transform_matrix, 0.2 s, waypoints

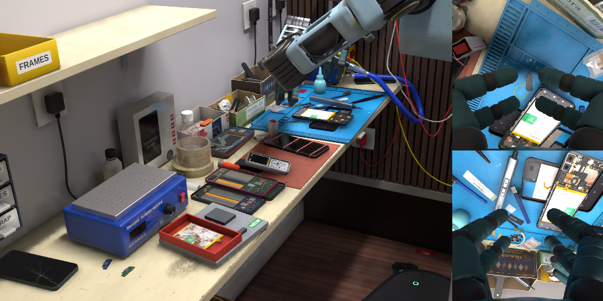R 438 -96 126, 15 9 -98, -49 87 0, 42, tips 19 -29 132, 19 29 132, -19 29 131, -19 -30 131. L 489 68 55, 12 13 -98, 71 -71 0, 18, tips 19 17 109, 19 -17 109, -19 -16 109, -19 16 109. Base. Camera -528 1255 645, 66 -62 -42, -70 -71 -5
right matrix: -0.856 -0.494 0.151 0.438 -0.487 0.869 0.085 -0.096 -0.174 0.000 -0.985 0.126; gripper: 0.042; thumb: 0.019 -0.029 0.132; index: 0.019 0.029 0.132; middle: -0.019 0.029 0.131; ring: -0.019 -0.030 0.131
left matrix: 0.696 0.708 0.121 0.489 0.697 -0.706 0.126 0.068 0.174 -0.003 -0.985 0.055; gripper: 0.018; thumb: 0.019 0.017 0.109; index: 0.019 -0.017 0.109; middle: -0.019 -0.016 0.109; ring: -0.019 0.016 0.109
base: 0.000 0.000 0.000

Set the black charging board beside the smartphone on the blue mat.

right matrix: -0.856 -0.494 0.149 0.438 -0.487 0.869 0.087 -0.097 -0.173 0.002 -0.985 0.126; gripper: 0.041; ring: -0.019 -0.029 0.131
left matrix: 0.677 0.726 0.121 0.491 0.716 -0.687 0.124 0.066 0.173 0.003 -0.985 0.022; gripper: 0.000; thumb: 0.019 0.010 0.106; index: 0.019 -0.007 0.104; middle: -0.019 -0.007 0.104; ring: -0.019 0.007 0.104
